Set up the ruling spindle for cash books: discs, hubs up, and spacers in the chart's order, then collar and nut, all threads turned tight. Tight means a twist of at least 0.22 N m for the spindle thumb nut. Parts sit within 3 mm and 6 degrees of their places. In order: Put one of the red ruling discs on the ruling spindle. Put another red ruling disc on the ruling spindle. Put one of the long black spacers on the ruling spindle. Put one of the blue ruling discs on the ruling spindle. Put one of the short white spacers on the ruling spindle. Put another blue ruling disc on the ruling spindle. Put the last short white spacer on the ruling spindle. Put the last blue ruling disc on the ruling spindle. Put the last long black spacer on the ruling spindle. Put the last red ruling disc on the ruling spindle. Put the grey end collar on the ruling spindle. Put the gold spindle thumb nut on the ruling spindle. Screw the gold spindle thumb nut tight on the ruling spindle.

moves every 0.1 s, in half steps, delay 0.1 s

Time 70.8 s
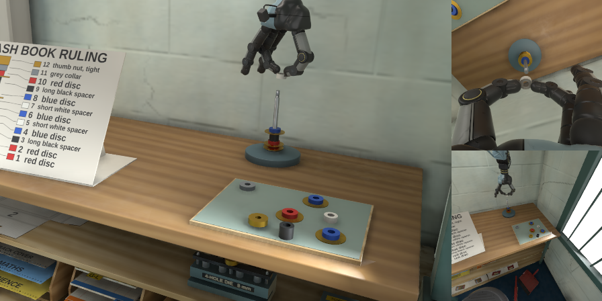C518 R538536527497600503432496573017t500478658i530594677m500517660r470594677e455425458

R491538496
R497530497
R498522500
R500516500
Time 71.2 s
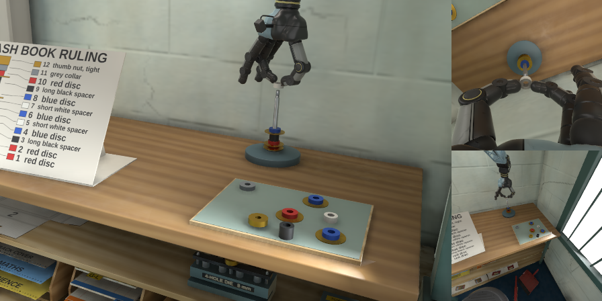C518 R537543527497600503432496573017t500478658i530594677m500517660r470594677e456427458

R500520500
R500526500
R500532500
R500536502
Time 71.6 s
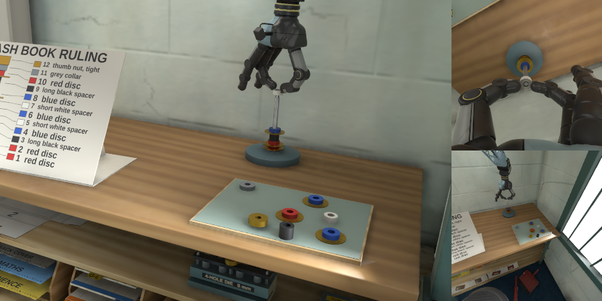C518 R537547526497600503432496573017t500478658i530594677m500517660r470594677e457429459

R498550500
R500562500
R500572500
R500568500
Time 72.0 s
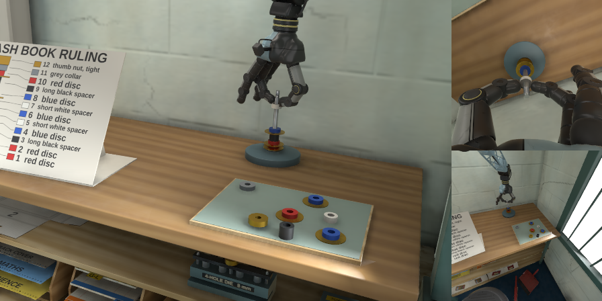C518 R537556527497600503432496573017t500478658i530594677m500517660r470594677e459434460

R500550498
R500530498
R500514500
R500508500t500504498m500494497
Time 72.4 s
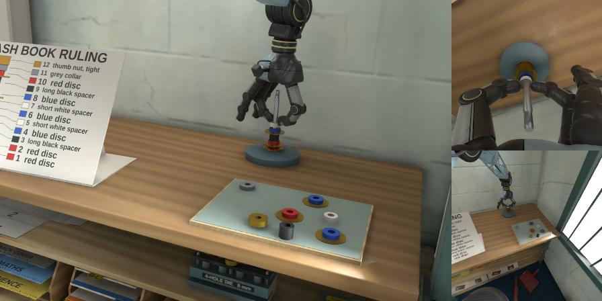C518 R537567527497600503432496573017t500478658i530594677m500517660r470594677e461439461

Rt500501499m500498499
Rt500499500m500501500
hold
Rt500498500
Rm500502500
Rt500496500m500504500
